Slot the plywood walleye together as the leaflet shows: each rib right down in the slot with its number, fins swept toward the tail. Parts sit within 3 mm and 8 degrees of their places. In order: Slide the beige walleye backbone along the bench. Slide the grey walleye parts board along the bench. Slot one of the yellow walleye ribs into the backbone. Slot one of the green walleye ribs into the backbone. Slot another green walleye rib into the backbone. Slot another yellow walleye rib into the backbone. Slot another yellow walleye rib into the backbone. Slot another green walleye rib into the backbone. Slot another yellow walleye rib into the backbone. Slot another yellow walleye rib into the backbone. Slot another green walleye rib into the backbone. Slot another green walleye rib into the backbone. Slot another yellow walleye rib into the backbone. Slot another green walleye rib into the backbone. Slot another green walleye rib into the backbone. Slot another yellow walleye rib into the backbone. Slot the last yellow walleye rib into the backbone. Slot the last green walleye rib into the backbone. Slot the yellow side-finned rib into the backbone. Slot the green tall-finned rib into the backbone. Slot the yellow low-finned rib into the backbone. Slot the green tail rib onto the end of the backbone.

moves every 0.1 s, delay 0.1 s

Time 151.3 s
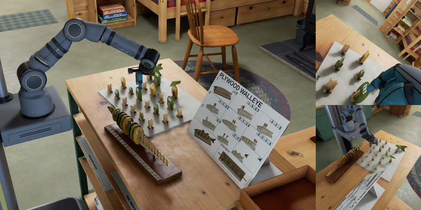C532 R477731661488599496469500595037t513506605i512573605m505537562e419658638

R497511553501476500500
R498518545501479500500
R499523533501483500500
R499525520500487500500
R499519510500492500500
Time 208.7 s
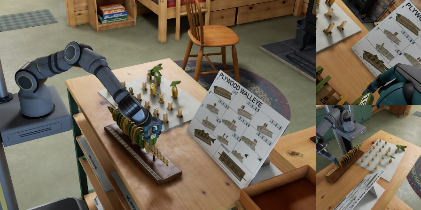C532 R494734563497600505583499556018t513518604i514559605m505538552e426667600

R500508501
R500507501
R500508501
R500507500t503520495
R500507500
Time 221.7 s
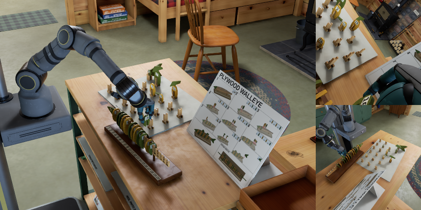C532 R491725573500600500573500569015t513520604i512557605m506538553e421658607

R520509452500515499500
R514514465500511499500t500519495
R509517478500508499500
R505514489
hold
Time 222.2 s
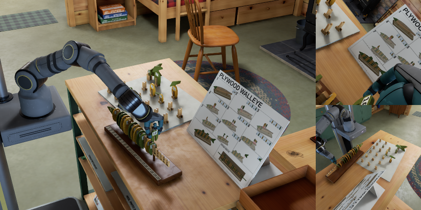C532 R496730559500600500582499557015t512519604i512557605m506538553e425667598

hold
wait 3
R500499501
R500499502
hold
hold
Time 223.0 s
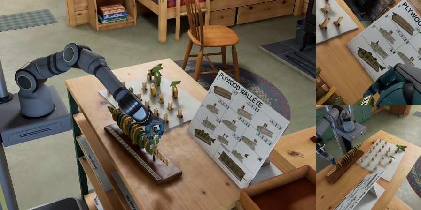C532 R497730559501600500583499556015t512519604i512557605m506538553e425667598

R500500501
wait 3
R500501500500501501500
R500503500
R500505500501502501500
R501506501502502501500
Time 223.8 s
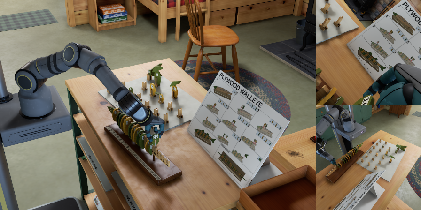C532 R497731559500600500583500556015t512519604i512557605m506538553e425667598

R501507501502503501500
R501507501501502501500t503519495
R500507500
R500507500
R500507500
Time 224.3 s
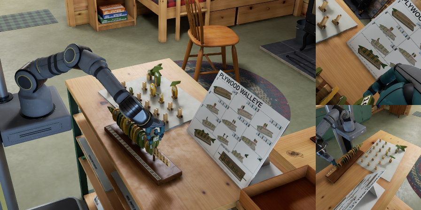C532 R497734559499600502584500554015t512519604i512557605m506538553e426668598

R500507500
R500507501
R500507500
R500507500
R500507500e503505502
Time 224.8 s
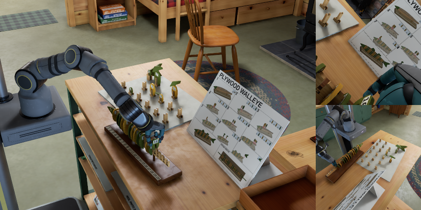C532 R497737559499600502584500554015t513519604i512557605m506538553e426669597

R500507500
R500507501
R500506501
R500505501
R500505500
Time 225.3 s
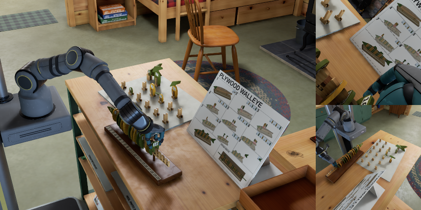C532 R497740559499600502584500554015t513519604i512557605m506538553e427671598

R500505500
R500505500
R500505501
R500507501
R500507501
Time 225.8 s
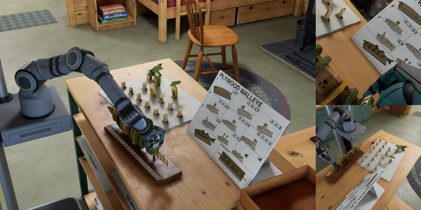C532 R497742559499600502584500554015t513519604i512557605m506538553e427671597

R500507501
R500507501
R500507501
R500507500
R500505500
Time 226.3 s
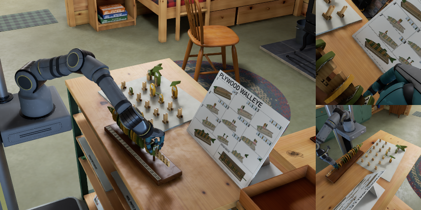C532 R497745559499600502584500554015t512519604i512557605m506538553e428673597

hold
hold
Rt501515496i503485496
Rt500505499i501495499
Rt500499500i500501500
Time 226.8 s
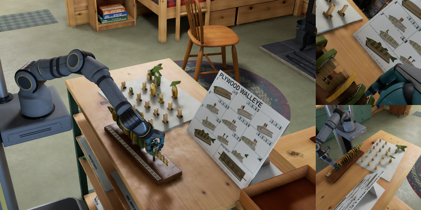C532 R497745559499600502584500554016t512519604i513558605m506538553e428673597

Rt500499500i499501500
Rt500498500i499502500
Rt500498500i500502500
Rt500495500i500506500m500500502
Rt501495500m500499505
Rt501497500m500498506
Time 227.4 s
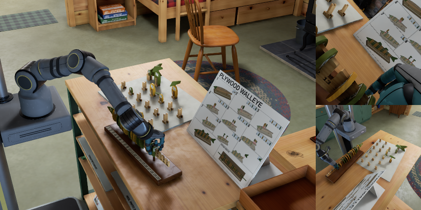C532 R497746559499600502584500554024t512514604i512564605m506537554e428673597

Ri501502500m500499506
Rm500500505
hold
hold
Rm500500501
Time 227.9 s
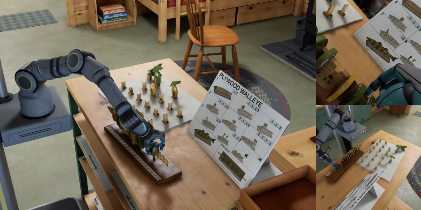C532 R497746559499600502584500554026t513513604i513566605m506536562e428673597

R500500501
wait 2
R500486500
R500473502500501500500
R501460513500505500500t500506500i500495500
R502457529500511500500t500502500i500498500
R504466548500517501500t500507499i500493499
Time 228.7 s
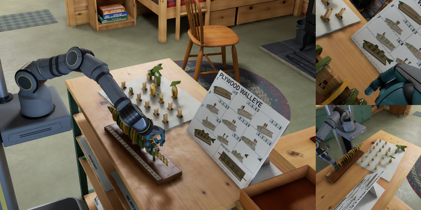C532 R497738561499600502586500551023t513515604i513564605m506536562e426666601

R504479562500522501500t500499500i500501500e481458556
R503491569500525501500t500498500e478463558
R503498570500526500500e476469556
R503500568500526500500
R503501567499526500500
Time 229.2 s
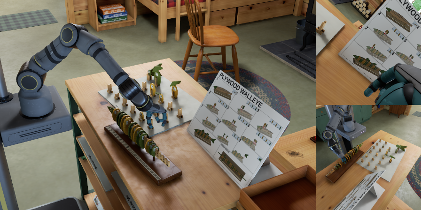C532 R498731585499600502597500523022t513515604i513564605m506536562e417652622

R503501565499527501500
R503501564499527501500
R504501563500527501500
R504501562500526500500e484517563
R504500562500526500500
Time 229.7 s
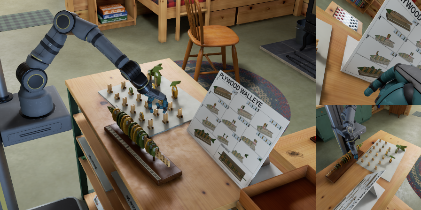C532 R499732610499600502599502487023t513514604i513564605m506536562e409651642

R504499563499526499500
R504499564499527499500
R504499565499527499500
R504500565499527500500
R505501566500527500500
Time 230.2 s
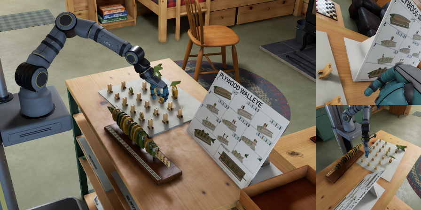C532 R501731635500600501588501453023t513514604i513564605m506536562e403668667

R505501568500527500500
R504502568500526500500
R503503563500524500500
R503506556500520500500
R502509543500516500500
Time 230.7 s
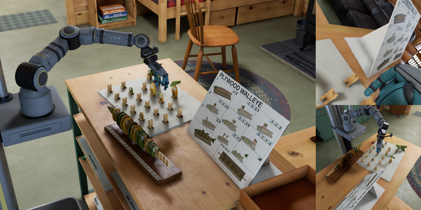C532 R502732661500600501567501426023t513514604i513564605m506536562e405685673

R502511531500512500500
R501509518
hold
R500502502
hold
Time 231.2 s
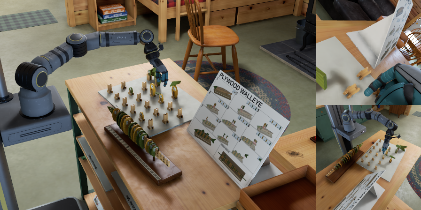C532 R503735671500600500556500417023t513514604i513564605m506536562e410689672

hold
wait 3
R501499498
hold
hold
hold
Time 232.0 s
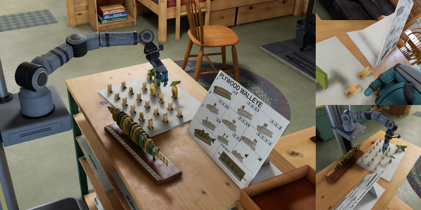C532 R503735671500600500556500417023t513514604i513564605m506536562e410689672

hold
R500509499
R500520499e499513503
R500532499
R500538499499501500500
R499538499
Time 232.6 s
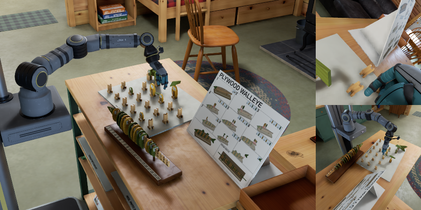C532 R503742671500600500556500417023t513514604i513564605m506536562e410693672

R499535499
R500528500
R500521500
R500513499
hold
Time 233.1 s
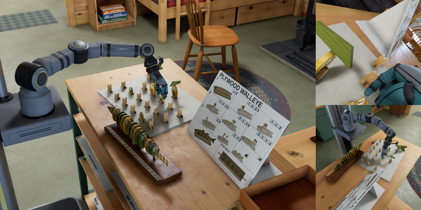C532 R503754671500600499556500417023t513514604i513564605m506536562e410699672

hold
Rt500503500i500497500
Rt500509500i500492500
Rt500502500i500498500
Rt501508499i501492499m500500499
